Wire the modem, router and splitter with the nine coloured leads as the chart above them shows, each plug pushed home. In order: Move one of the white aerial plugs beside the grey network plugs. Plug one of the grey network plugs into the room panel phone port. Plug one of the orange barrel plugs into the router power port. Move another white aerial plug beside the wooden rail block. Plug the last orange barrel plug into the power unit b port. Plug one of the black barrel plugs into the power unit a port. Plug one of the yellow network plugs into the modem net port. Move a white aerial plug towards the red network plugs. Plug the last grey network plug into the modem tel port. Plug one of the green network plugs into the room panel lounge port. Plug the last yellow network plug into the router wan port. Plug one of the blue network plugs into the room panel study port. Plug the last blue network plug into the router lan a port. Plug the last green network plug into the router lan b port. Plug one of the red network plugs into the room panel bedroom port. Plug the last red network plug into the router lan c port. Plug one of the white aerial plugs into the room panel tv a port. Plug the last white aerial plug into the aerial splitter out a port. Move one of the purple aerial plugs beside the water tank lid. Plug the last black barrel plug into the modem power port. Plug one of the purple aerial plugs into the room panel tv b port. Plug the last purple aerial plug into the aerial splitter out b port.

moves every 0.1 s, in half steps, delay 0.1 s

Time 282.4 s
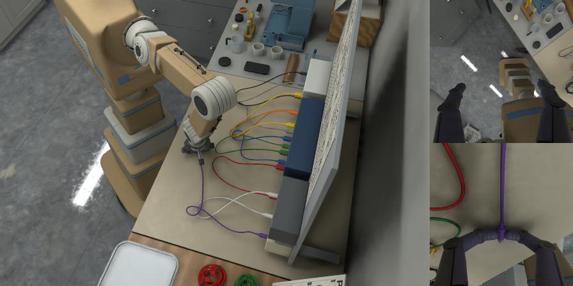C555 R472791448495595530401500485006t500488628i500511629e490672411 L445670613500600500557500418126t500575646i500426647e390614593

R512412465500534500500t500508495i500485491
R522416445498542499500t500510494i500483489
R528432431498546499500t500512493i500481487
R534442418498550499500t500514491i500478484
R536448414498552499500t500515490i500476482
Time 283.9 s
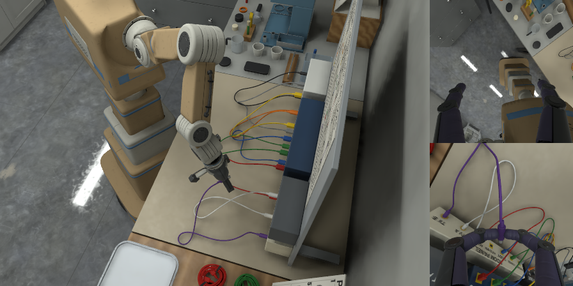C555 R498752392521597510459500591006t500489629i500511630e483639420 L445670613500600500557500418126t500575646i500426647e390613593

R539480416500556493500
R541484417499554490500
R547490419498552492500
R555496426497550493500
R557508446499540495500
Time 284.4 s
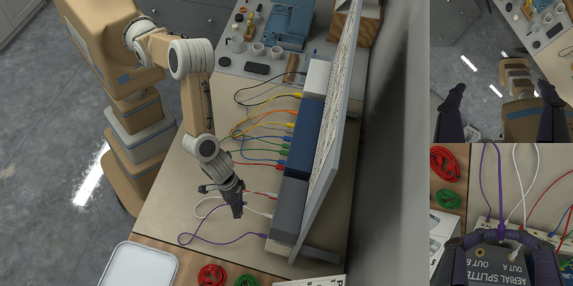C555 R510748369528596498508500600006t500489629i500511630e477644413 L445670613500600500557500418126t500575646i500426647e390613594

R551518466498528496500
R533516485498516499500
R512506496
R503498499498502499500t500515490i500476482
R497496501t500511493i500481487
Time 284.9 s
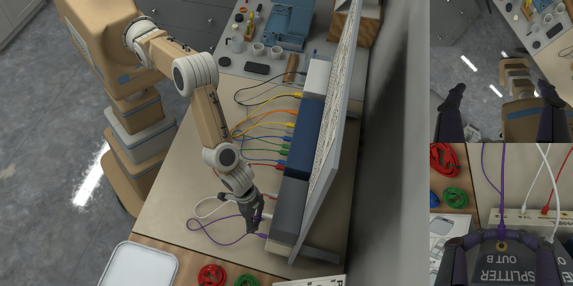C555 R521752360529595491530500595006t500489629i500511630e479651410 L445670613500600500557500418126t500575646i500426647e390613594

Rt500508496i500486492
Rt500507496i500487492
hold
Ri500487492
hold
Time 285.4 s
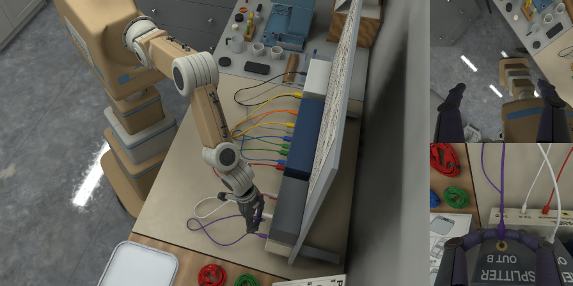C555 R521752360529595491530500595006t500488630i500511630e479651410 L445670613500600500557500418126t500575646i500426647e390613594

R502496501501500503500
R512494500504498512500
R517494499506496518500
R510496499
R503496499501500503500
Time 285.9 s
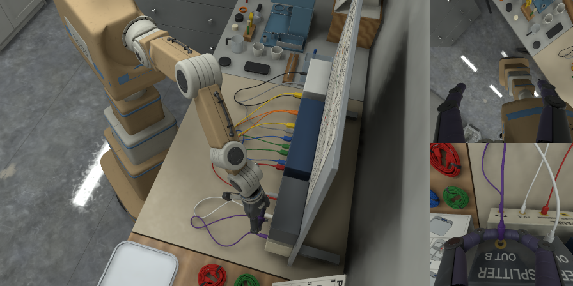C555 R523751360522597493529500596006t500488630i500511630e482654410 L445670613500600500557500418126t500575646i500426647e390613594

hold
R497496501
hold
hold
hold
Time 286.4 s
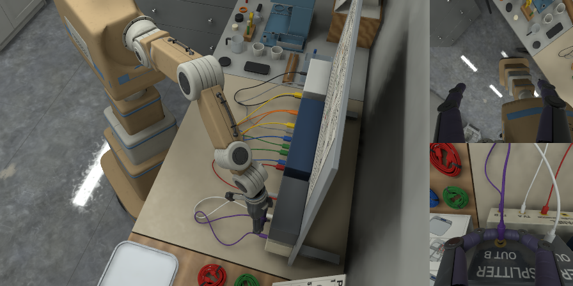C555 R524751360521598494529500596006t500488630i500511630e482654410 L445670613500600500557500418126t500575646i500426647e390613594

hold
R499496502
R502496501
R503498499
R504500498
R504498498
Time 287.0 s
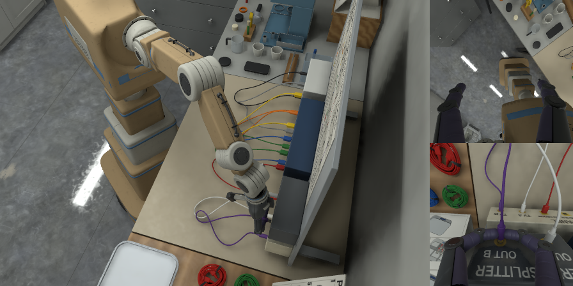C555 R525751360521598494529500596006t500488630i500511630e483655410 L445670613500600500557500418126t500575646i500426647e390613594

R503496499
R505496499t500508495i500486491
R507496497t500510494i500483489
R505496499t500512493i500481487
Rt500513492i500478485
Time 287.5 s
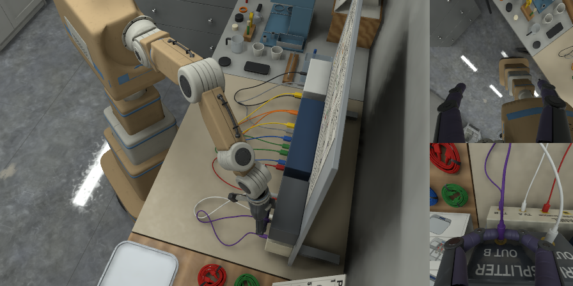C555 R526751359521598494529500596006t500488629i500511630e483656410 L445670613500600500557500418126t500575646i500426647e390613594

Rt500515490i500476482
Rt500517489i500474480
R503496499
R507496497
R512496496
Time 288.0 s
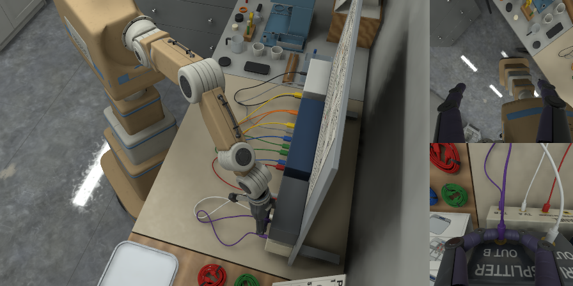C555 R526752359521598494529500596006t500488629i500511630e483657410 L445670613500600500557500418126t500575646i500426647e390613593

R515494495
R518494494
R516494496
R514494497
hold
